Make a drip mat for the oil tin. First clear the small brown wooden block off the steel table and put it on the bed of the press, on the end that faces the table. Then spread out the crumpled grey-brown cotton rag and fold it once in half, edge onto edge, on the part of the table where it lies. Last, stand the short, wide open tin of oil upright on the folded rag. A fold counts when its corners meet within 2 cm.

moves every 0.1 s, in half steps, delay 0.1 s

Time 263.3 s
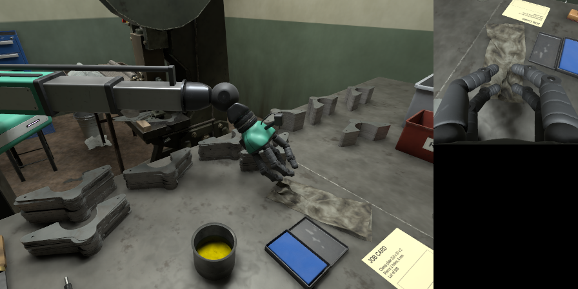C531 R544596378561570462445502416019t518482647i518517646m482517646r482482646e483553404

R510506506500532504500
R510504506500532504500
R511506505501532505500
R512512503504530509500
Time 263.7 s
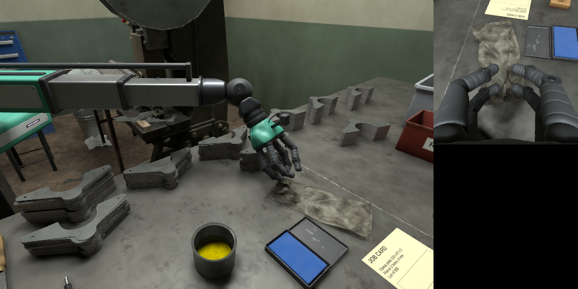C531 R547597378548572449427500432019t518482647i518517646m482518646r482482646e494553412

R512516503506524513500
R509522501509514515500
R505528499515506518500
R503530495519502519500
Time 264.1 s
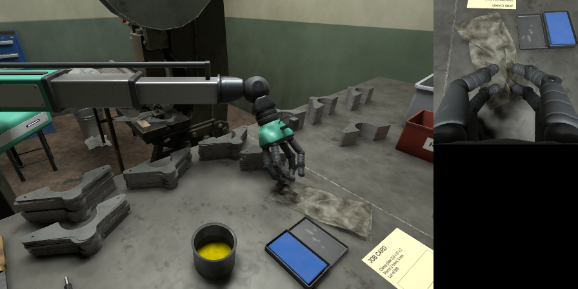C531 R548601379532579447417496444019t518482647i518517646m482518646r482482646e505553411

R503530495521500515500
R503524495520500513500
R502518497516500512500
R501512498511500509500
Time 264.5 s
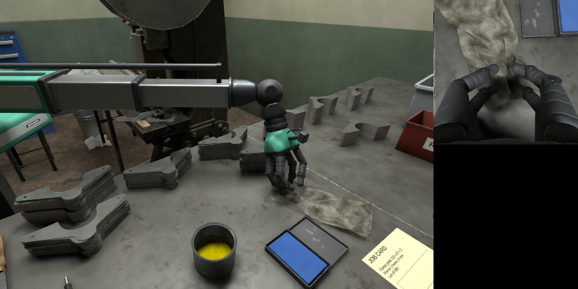C531 R549608378522589460417495444019t518482647i518517646m482518646r482482646e511553404

R501506498507500504500
hold
hold
R500500500
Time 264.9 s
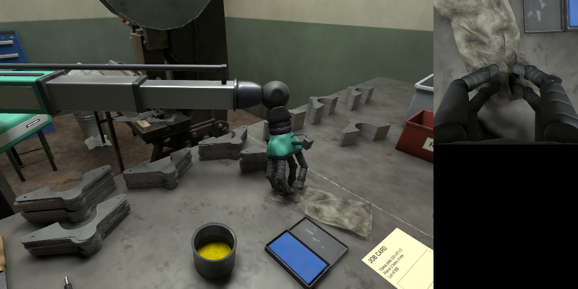C531 R549609378519591463418495443019t518482647i518517646m482518646r482482646e512553403

hold
hold
R500500500499500502500
hold
R502500501501500503500
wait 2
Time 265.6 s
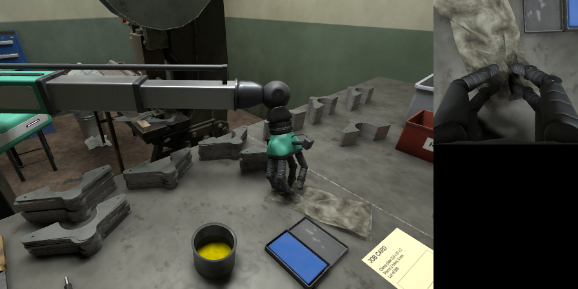C531 R549609378518591463418493444019t518482647i518517646m482518646r482482646e513553403

hold
Rr500499501
R497500498t500491500i500509501m500509501r500490501
R493500496499500497500t500486499i500514500m500514500r500483500
R494502494500500496500t500488500m500512500r500481500
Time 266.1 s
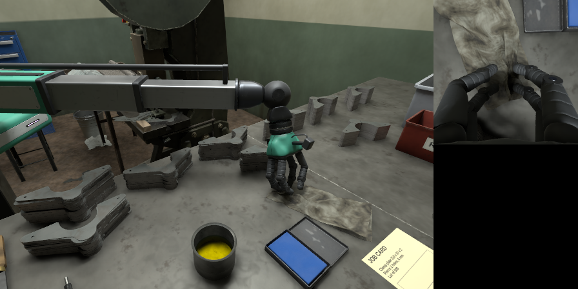C531 R548609378518591463418494444034t518475647i518524647m482524647r482476647e512553402

R496502495r500484500
R495500497r500488500
R495500497
R496500495501500498500r500495501
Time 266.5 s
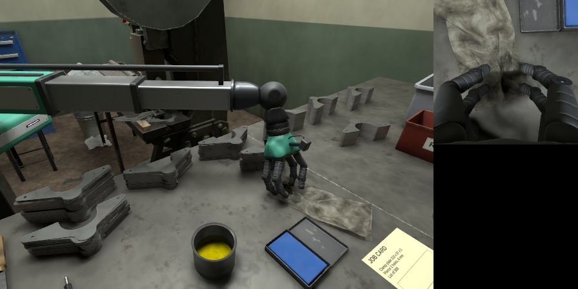C531 R547609377520591464418495443047t518469647i518531646m482531646r482462646e510553401

R496500495r500498501
R497500498r500501501
R498500499r500504500
Rr500506500
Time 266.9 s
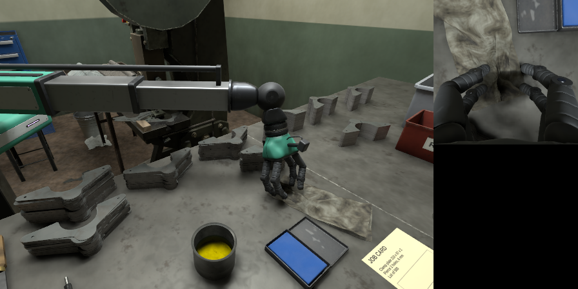C531 R546609376521591464418497443047t518469647i518531646m482531646r482460647e508553400

Rr500507500
Rr500507500
Rr500506500
Rr500506500
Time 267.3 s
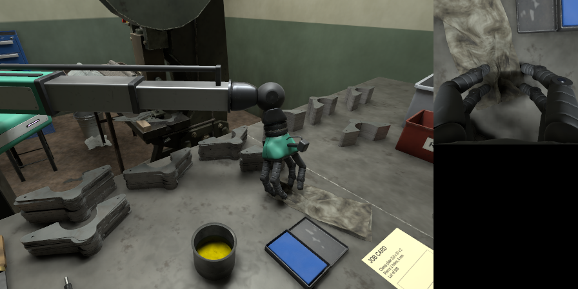C531 R546609376521591464418496444047t518469647i518531646m482531646r482467646e508553400

hold
R500500500
hold
hold
R499496502496500495500r500500501
